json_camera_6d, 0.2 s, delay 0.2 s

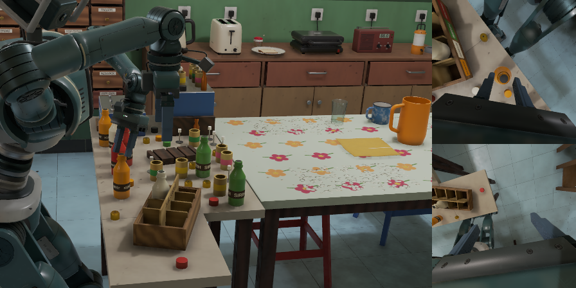R -109 -38 1259, -5 94 35, 20 35 -91, 110. L -285 21 1864, -25 96 8, -79 -25 56, 40. Base. Camera 838, 5 -94 -35
{"right": {"position": [-0.109, -0.038, 1.259], "rotation": [0.979, -0.024, 0.202, 0.197, 0.353, -0.915], "gripper": 0.110}, "left": {"position": [-0.285, 0.021, 1.864], "rotation": [-0.556, -0.077, -0.828, -0.791, -0.255, 0.555], "gripper": 0.040}, "base": [0.000, 0.000, 0.000]}

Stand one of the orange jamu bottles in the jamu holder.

{"right": {"position": [-0.108, -0.039, 1.259], "rotation": [0.979, -0.024, 0.202, 0.197, 0.353, -0.915], "gripper": 0.110}, "left": {"position": [-0.285, 0.028, 1.866], "rotation": [-0.557, -0.075, -0.827, -0.791, -0.254, 0.556], "gripper": 0.040}, "base": [0.000, 0.000, 0.000]}
